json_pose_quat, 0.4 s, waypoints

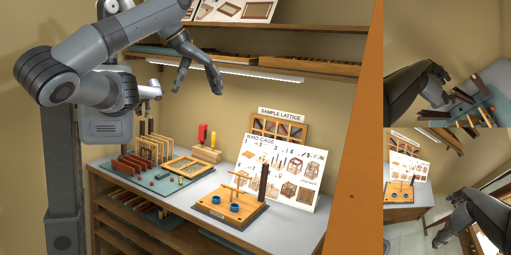R 300 -242 1441, 0 0 -100, 100 0 0, 96, tips 17 -13 122, 29 106 123, 6 107 125, -18 107 121. L 219 785 1098, 0 0 -100, 64 -77 0, 38, tips 17 -20 124, 26 -74 125, 6 -74 125, -13 -40 66. Camera 94 -1093 1588, 22 93 -29, 98 -21 6
{"right": {"position": [0.300, -0.242, 1.441], "rotation": [0.000, -0.707, -0.707, 0.000], "gripper": 0.096, "thumb": [0.017, -0.013, 0.122], "index": [0.029, 0.106, 0.123], "middle": [0.006, 0.107, 0.125], "ring": [-0.018, 0.107, 0.121]}, "left": {"position": [0.219, 0.785, 1.098], "rotation": [0.002, -0.941, -0.340, 0.000], "gripper": 0.038, "thumb": [0.017, -0.020, 0.124], "index": [0.026, -0.074, 0.125], "middle": [0.006, -0.074, 0.125], "ring": [-0.013, -0.040, 0.066]}}

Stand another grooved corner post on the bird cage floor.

{"right": {"position": [0.301, -0.241, 1.441], "rotation": [0.000, -0.708, -0.707, 0.000], "index": [0.029, 0.106, 0.124]}, "left": {"position": [0.220, 0.786, 1.046], "gripper": 0.039}}
